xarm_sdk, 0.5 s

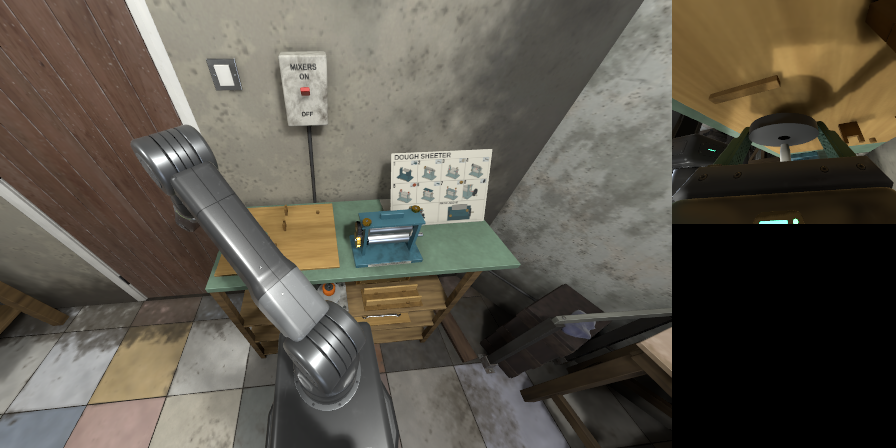R 487 232 44, -15 -62 -77, 97 -24 0, 89. Base. Head -5 44. Camera -86 -5 684, 71 -7 -70, -9 -100 0
arm.set_servo_cartesian([487.3, 231.7, 43.6, -179.8, 39.7, 76.4])
arm.set_gripper_position(688)
base.move(0.0, 0.0, 0.0)
head.move(-5.3, 44.4)

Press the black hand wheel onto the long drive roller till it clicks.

arm.set_servo_cartesian([483.6, 147.8, 107.6, -183.9, 28.8, 78.8])
arm.set_gripper_position(611)
